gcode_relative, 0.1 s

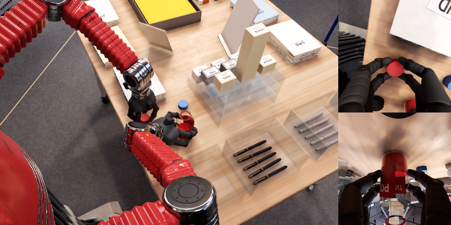R 579 69 860, 79 17 -59, -21 98 0, 51, tips 19 -33 146, 18 34 146, -18 32 146, -18 -32 146. L 480 196 821, 0 0 -100, 97 25 0, 13, tips 20 15 146, 18 -14 146, -18 -12 145, -18 15 145. Camera 279 -392 1695, 27 53 -81, 89 -46 0

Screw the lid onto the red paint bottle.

T1 G91 G1 X0.8 Y-0.1 Z-0.2 A0.0 B0.6 C0.0 S36.7
T2 G91 G1 X1.1 Y-1.1 Z13.4 A0.0 B-0.1 C0.5 S0.0
